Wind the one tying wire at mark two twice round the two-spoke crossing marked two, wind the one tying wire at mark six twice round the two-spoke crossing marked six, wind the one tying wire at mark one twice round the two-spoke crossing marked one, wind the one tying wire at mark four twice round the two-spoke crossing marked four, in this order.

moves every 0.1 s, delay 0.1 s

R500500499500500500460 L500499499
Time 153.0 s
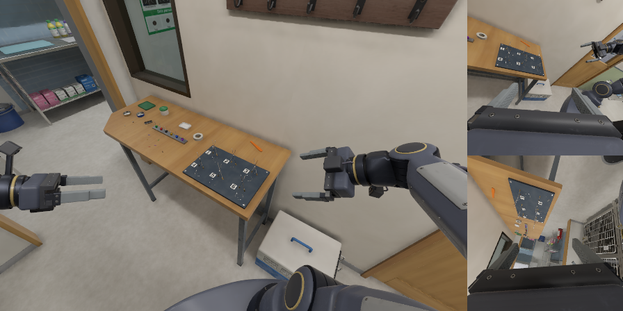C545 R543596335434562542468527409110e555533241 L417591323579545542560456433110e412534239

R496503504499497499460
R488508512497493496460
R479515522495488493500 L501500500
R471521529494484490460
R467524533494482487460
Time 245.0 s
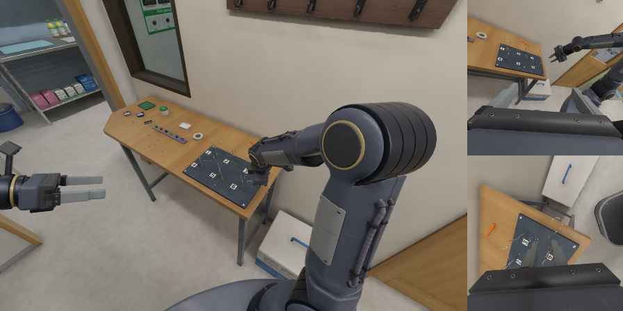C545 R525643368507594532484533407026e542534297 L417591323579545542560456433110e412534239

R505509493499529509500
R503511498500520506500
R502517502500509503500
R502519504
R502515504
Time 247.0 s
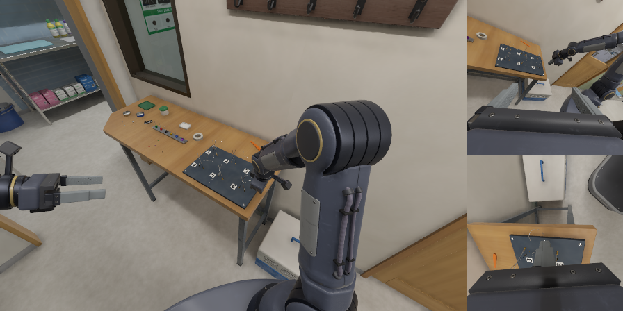C545 R527654368507596528448528419000e535537303 L417591323579545542560456433110e412534238

R502503519497500501500
R500506527495500502500
R495509531495500502500
R488511530495500501500e496521531
R481511527495500501500
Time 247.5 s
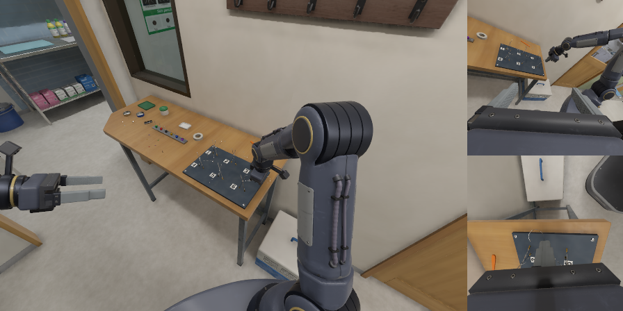C545 R527656378505597522447521418000e536542313 L417591323579545542560456433110e412534238

R476509524496500501500
R470506518497495500500
R466503511498486499500
R465501504498476498500
R469501498498469496500
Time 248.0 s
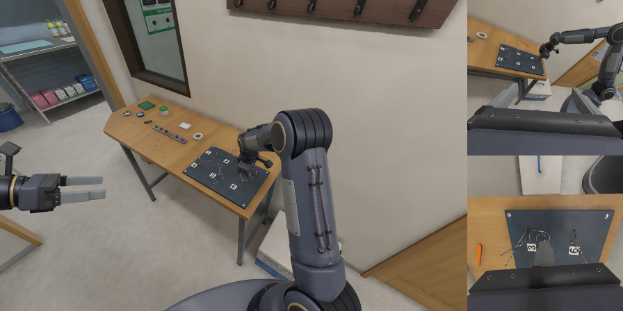C545 R515661389504599515451515414000e530552324 L418591323579545542560456433110e412534238

R475501494498466496500
R480501492499464496500
R487500492499468496500
R491500493499473496500
R495500495499482498500
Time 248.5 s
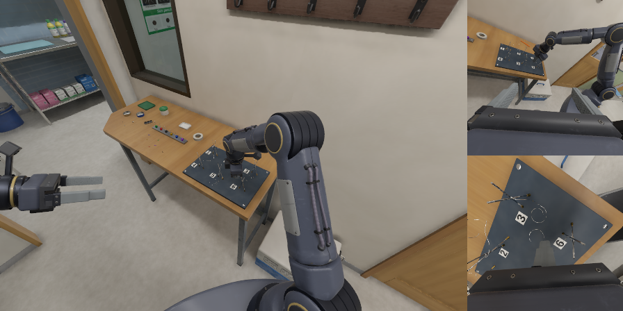C545 R501661387503599514511513402000e528554325 L418591323579545542560456433110e412534238

hold
R500499499500498500500
hold
hold
hold
R498500497500491499500
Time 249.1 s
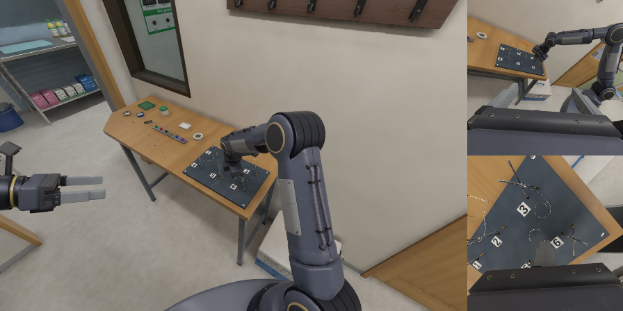C545 R500661386503599513527512405000e529554326 L418591323579545542560456433110e412534238

R495500494500480498500
R493500491500470496500
R493499488500464495500e508500501
R493499486500462494500e509499500
R495499486500462493500
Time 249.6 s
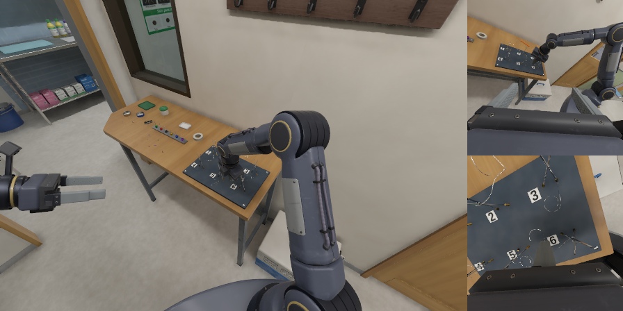C545 R497661382503599515567509426000e531553326 L418591323579545542560456433110e412534238

R495498485501461493500
R497498484502461493500
R500498482502461492500
R502497482502462492500
R504497483502461491500
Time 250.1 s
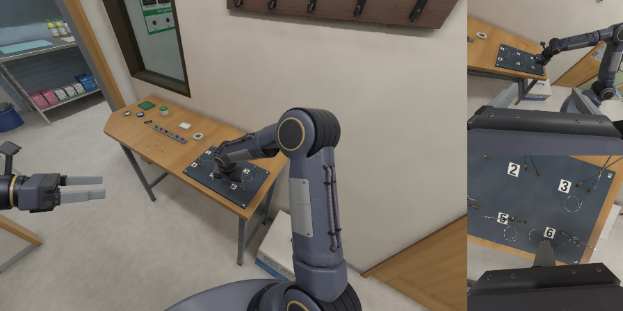C545 R495661375505598520599498487000e534551323 L418591323579545542560456433110e412534238

R506498484502462491500
R508498484502462490500
R510498485501462489500
R512498487501462489500
R514498488500462489500
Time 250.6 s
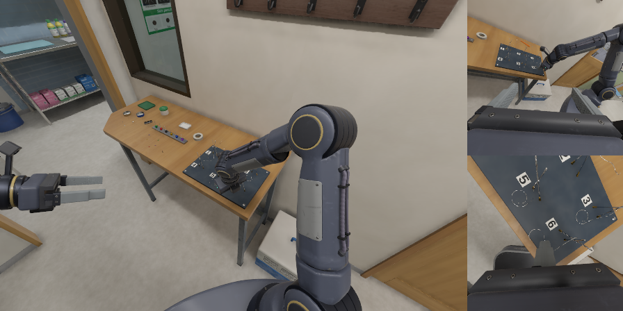C545 R498660367506596526583481552000e538547320 L418591323579545542560456433110e412534238

R515498490499462489500
R515499492499463489500e517499499
R517500494499463488500e517500499
R517499496499463488500
R517499498499463488500
